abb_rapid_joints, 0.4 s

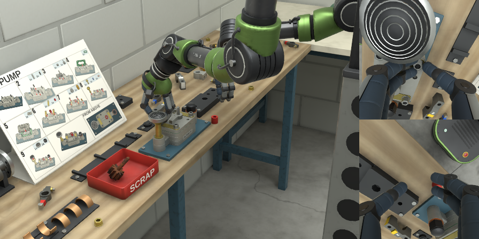R joints -16 -17 98 -38 -63 -109, 385 -195 880, 0 0 -100, -74 67 0, 36, tips 0 -27 145, 12 26 147, -12 26 147. L joints -29 0 83 -31 -54 -127, 475 52 883, 0 0 -100, 98 20 0, 6, tips 0 14 145, 12 -10 147, -12 -10 147. Torso joints 821. Base. Camera -285 1150 1578, 47 -75 -47, -86 -52 -3
T_ROB_R: MoveAbsJ [-16.3,-16.6,97.9,-37.9,-63.2,-109.3], vmax, fine, tool0;
T_ROB_R: g_MoveTo 35.8;
T_ROB_R: Set_thumb [0.0,-27.0,145.4];
T_ROB_R: Set_index [11.5,25.8,146.5];
T_ROB_R: Set_middle [-11.5,26.1,146.6];
T_ROB_L: MoveAbsJ [-29.3,-0.1,82.7,-31.2,-54.4,-126.8], vmax, fine, tool0;
T_ROB_L: g_MoveTo 6.4;
T_ROB_L: Set_thumb [0.0,13.7,145.2];
T_ROB_L: Set_index [11.5,-10.0,146.8];
T_ROB_L: Set_middle [-11.5,-9.7,147.0];
Set_torso [820.7];
Set_base [0.0,0.0,0.0];

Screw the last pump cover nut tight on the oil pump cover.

T_ROB_R: g_MoveTo 35.7;
T_ROB_R: Set_thumb [0.0,-27.0,145.3];
T_ROB_R: Set_index [11.5,26.3,146.5];
T_ROB_R: Set_middle [-11.5,26.2,146.5];
T_ROB_L: MoveAbsJ [-31.6,-1.6,87.5,-31.1,-58.5,-126.6], vmax, fine, tool0;
T_ROB_L: g_MoveTo 21.0;
T_ROB_L: Set_thumb [0.0,19.1,145.0];
T_ROB_L: Set_index [11.5,-18.1,146.6];
T_ROB_L: Set_middle [-11.5,-18.9,146.2];
Set_base [0.1,0.0,0.0];
